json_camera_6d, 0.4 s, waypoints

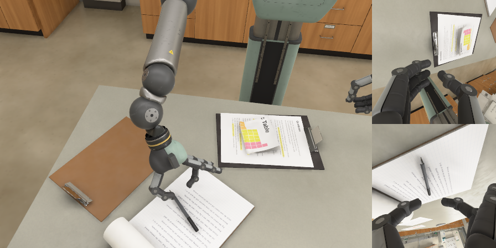R -7 172 804, 36 85 38, 84 -48 27, 37, tips 0 -33 131, 23 103 129, 0 21 131, -23 103 129. L 500 -68 921, -47 53 71, -86 -46 -23, 15, tips 0 17 145, 23 -15 147, 0 -15 147, -23 -15 147. Camera 781, 0 -69 -73
{"right": {"position": [-0.007, 0.172, 0.804], "rotation": [-0.411, -0.225, 0.884, 0.838, -0.475, 0.269], "gripper": 0.037, "thumb": [0.000, -0.033, 0.131], "index": [0.023, 0.103, 0.129], "middle": [0.000, 0.021, 0.131], "ring": [-0.023, 0.103, 0.129]}, "left": {"position": [0.500, -0.068, 0.921], "rotation": [-0.204, 0.718, -0.666, -0.861, -0.456, -0.227], "gripper": 0.015, "thumb": [0.000, 0.017, 0.145], "index": [0.023, -0.015, 0.147], "middle": [0.000, -0.015, 0.147], "ring": [-0.023, -0.015, 0.147]}}

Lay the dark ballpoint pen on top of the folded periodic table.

{"right": {"position": [-0.011, 0.193, 0.816], "rotation": [-0.419, -0.208, 0.884, 0.839, -0.460, 0.290], "gripper": 0.024, "thumb": [0.000, -0.022, 0.128], "index": [0.023, 0.103, 0.129], "middle": [0.000, 0.018, 0.131], "ring": [-0.023, 0.103, 0.130]}, "left": {"position": [0.500, -0.068, 0.921], "rotation": [-0.204, 0.718, -0.665, -0.861, -0.455, -0.227], "gripper": 0.014, "thumb": [0.000, 0.017, 0.145], "index": [0.023, -0.015, 0.147], "middle": [0.000, -0.016, 0.147], "ring": [-0.023, -0.015, 0.147]}}
